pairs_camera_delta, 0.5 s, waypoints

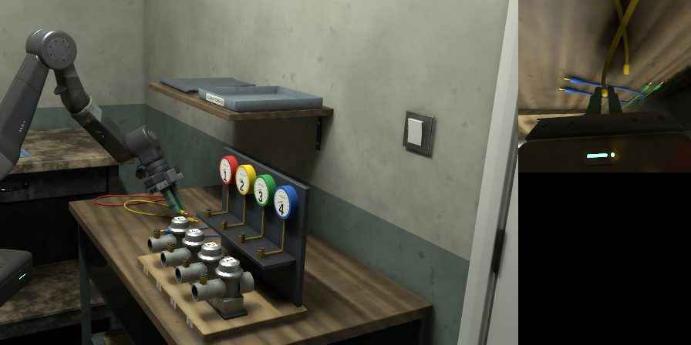R -235 106 1782, 46 89 6, 53 -33 78, 12. Base. Camera 648, 5 -96 -27

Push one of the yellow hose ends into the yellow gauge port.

position x=-13 y=-7 z=-33 rotation rx=+17.8 ry=+9.2 rz=+5.2 grip=-11 | base forward=+1 left=+0 turn_left=+0.0
